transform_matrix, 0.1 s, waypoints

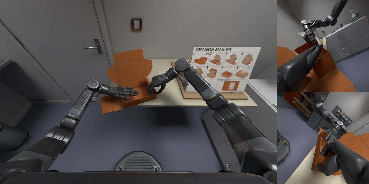R 473 -107 959, 0 13 -99, -13 98 13, 35, tips 16 23 124, 24 72 124, 7 73 125, -10 42 57, -22 42 52. L 443 87 899, -13 -48 -87, -10 88 -47, 30, tips 56 -104 74, 27 -144 97, 4 -154 102, -17 -142 101, -40 -123 85. Base. Camera 65 0 1446, 64 0 -76, 0 -100 0
right matrix: -0.992 -0.129 -0.002 0.473 -0.128 0.984 0.128 -0.107 -0.015 0.127 -0.992 0.959; gripper: 0.035; thumb: 0.016 0.023 0.124; index: 0.024 0.072 0.124; middle: 0.007 0.073 0.125; ring: -0.010 0.042 0.057; little: -0.022 0.042 0.052
left matrix: -0.986 -0.104 -0.131 0.443 -0.029 0.879 -0.477 0.087 0.165 -0.466 -0.869 0.899; gripper: 0.030; thumb: 0.056 -0.104 0.074; index: 0.027 -0.144 0.097; middle: 0.004 -0.154 0.102; ring: -0.017 -0.142 0.101; little: -0.040 -0.123 0.085
base: 0.000 0.000 0.000

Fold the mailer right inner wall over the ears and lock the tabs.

right matrix: -0.992 -0.123 -0.006 0.473 -0.123 0.989 0.080 -0.110 -0.004 0.080 -0.997 0.935; gripper: 0.020; thumb: 0.016 0.027 0.123; index: 0.023 0.068 0.125; middle: 0.006 0.073 0.124; ring: -0.011 0.043 0.057; little: -0.021 0.041 0.052
left matrix: -0.987 -0.098 -0.129 0.445 -0.025 0.879 -0.475 0.087 0.160 -0.466 -0.870 0.898; thumb: 0.055 -0.104 0.074; index: 0.027 -0.143 0.097; middle: 0.004 -0.153 0.102; ring: -0.018 -0.145 0.097
base: 0.001 0.000 0.000
